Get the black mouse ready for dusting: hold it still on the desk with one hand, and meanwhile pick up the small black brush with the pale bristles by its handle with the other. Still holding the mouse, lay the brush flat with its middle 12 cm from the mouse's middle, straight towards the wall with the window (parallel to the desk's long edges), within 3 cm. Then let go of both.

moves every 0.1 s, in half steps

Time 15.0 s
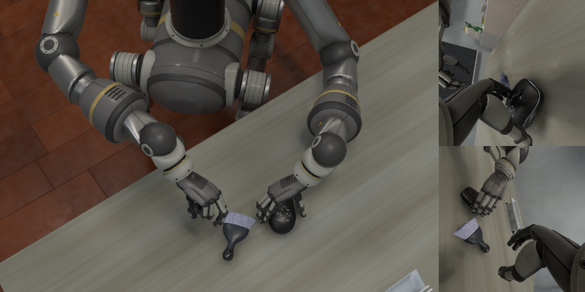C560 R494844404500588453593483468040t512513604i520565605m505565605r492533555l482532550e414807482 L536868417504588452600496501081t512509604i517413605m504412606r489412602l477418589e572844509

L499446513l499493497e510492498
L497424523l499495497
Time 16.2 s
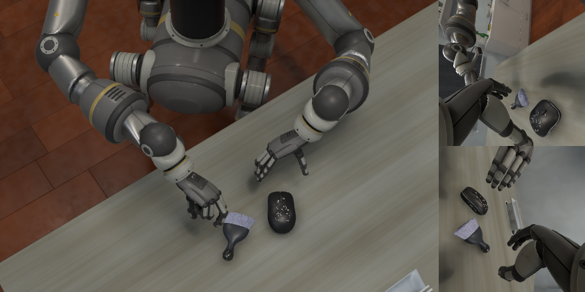C560 R494844404500588453593483468040t512513604i520565605m505565605r492533555l482532550e414807482 L535844430504588452600496501081t512511603i518411604m504410606r489410602l477414587e580839513

hold
hold
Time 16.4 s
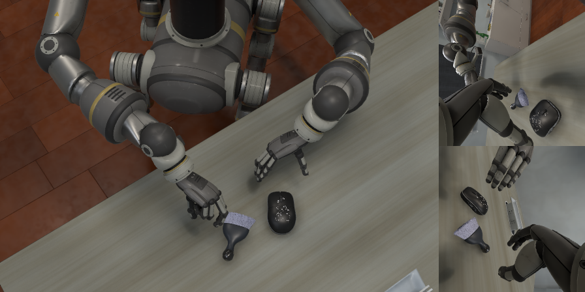C560 R494844404500588453593483468040t512513604i520565605m505565605r492533555l482532550e414807482 L535844430504588452600496501081t512511603i518411604m504410606r489410602l477414587e580839513

hold
hold
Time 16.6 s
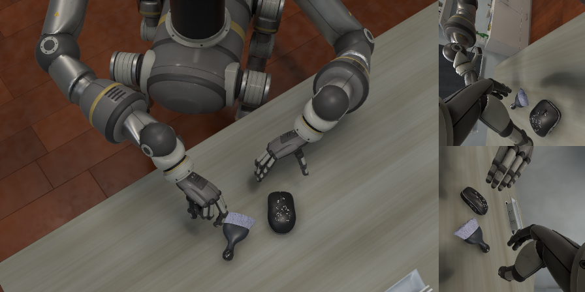C560 R494844404500588453593483468040t512513604i520565605m505565605r492533555l482532550e414807482 L535844430504588452600496501081t512511603i518411604m504410606r489410602l477414587e580839513

hold
Ll500498499
done
